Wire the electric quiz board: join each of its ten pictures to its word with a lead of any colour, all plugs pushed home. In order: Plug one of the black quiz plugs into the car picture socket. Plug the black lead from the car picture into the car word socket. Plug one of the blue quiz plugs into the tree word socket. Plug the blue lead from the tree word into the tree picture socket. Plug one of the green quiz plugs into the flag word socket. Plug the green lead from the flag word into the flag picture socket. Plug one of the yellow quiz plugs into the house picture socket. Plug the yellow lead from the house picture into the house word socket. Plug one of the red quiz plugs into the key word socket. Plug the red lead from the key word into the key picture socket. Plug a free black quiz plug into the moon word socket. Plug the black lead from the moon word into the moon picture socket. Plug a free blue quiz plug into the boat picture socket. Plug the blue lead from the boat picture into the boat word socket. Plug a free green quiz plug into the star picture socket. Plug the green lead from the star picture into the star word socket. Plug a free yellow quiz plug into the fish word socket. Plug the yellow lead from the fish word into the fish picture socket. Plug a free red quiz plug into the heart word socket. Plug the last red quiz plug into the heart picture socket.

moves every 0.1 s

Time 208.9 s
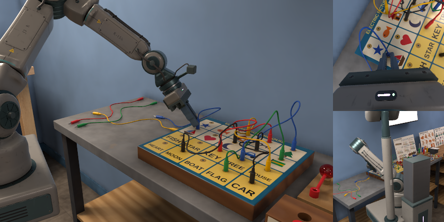C519 R526584462557581485475500403010e418491476

hold
hold
R499500500500500500510
R499500500500500500506
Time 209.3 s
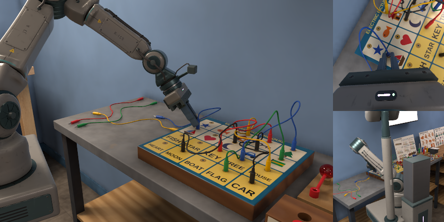C519 R525584462557581485475500403020e418491476

hold
hold
R500499500
R497495500
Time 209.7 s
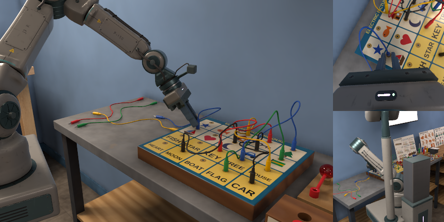C519 R525584462557581485475500403016e418491476

R494490501500500501500
R488484503501500502500
R486478505501500504500
R487472504502500509500
